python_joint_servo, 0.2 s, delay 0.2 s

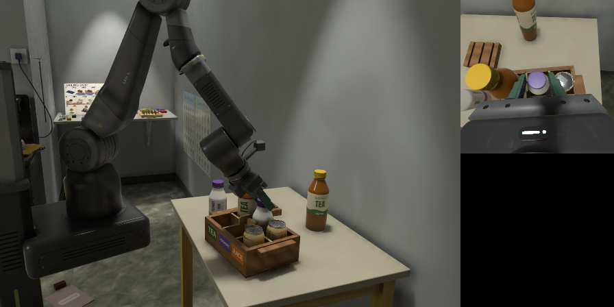R joints 45 37 105 79 25 69, 440 -270 139, 64 -6 -76, -9 -100 0, 46. Torso joints 468. Base. Camera -189 -984 525, 56 79 -25, 82 -58 2
arm.servo_j([0.793, 0.637, 1.839, 1.377, 0.442, 1.212])
arm.gripper.move(0.046)
torso.move(0.468)
base.move(0.000, 0.000, 0.000)

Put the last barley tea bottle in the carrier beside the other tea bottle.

arm.servo_j([0.776, 0.590, 1.841, 1.294, 0.440, 1.317])
